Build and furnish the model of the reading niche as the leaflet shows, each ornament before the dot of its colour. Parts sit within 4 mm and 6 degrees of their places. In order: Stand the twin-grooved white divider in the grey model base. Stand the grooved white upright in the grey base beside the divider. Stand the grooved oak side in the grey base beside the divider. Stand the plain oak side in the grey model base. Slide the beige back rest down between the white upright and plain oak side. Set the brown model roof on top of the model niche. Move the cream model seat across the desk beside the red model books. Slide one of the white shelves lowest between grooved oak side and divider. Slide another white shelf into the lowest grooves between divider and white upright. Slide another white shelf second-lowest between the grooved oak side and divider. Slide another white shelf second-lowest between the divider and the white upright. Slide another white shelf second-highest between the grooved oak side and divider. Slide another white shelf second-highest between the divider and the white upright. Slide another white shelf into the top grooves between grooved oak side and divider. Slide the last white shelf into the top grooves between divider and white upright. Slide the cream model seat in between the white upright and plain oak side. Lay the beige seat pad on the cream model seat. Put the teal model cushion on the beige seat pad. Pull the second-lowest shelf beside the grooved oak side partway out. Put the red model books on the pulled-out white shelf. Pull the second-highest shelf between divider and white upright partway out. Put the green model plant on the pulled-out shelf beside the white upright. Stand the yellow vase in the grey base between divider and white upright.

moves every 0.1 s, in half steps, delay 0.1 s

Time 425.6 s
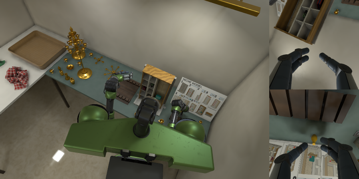C556 R630856431517594530405507530033t500475645i512524647m488524647e576797338 L500753456574528562433533566027t500523646i512479647m488479647e462797354

R509548513
R506532509
R502518504500500500500
R502508501 L498500496
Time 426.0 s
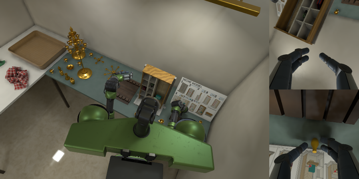C556 R631862433516594530405507530033t500475645i512524647m488524647e577796340 L500753456574528562433533566027t500523646i512479647m488479647e462797354

R500504500
hold
hold
hold
Rt500504500i500496500m500496500
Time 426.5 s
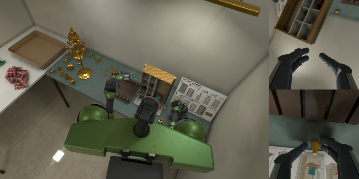C556 R631863433516594530405507530033t500475645i512524647m488524647e577796341 L500754456574528562433533566027t500523646i512479647m488479647e462797353

Ri500495500m500495500
Rt500504500i500495500m500495500
Rt500504500i500495500m500495500
Rt500504500i500495500m500495500
Rt500504500i500495500m500495500
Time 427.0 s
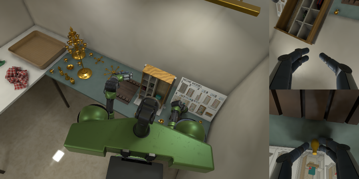C556 R631863433516594530405507530022t500480645i512519647m488519647e577796341 L500754456574528562433533566027t500523646i512479647m488479647e462797353

Rt500504500i500495500m500495500
Rt500499500i500495500m500498500
Rt500501499i500499499
Rt500505498i500497498m500496498
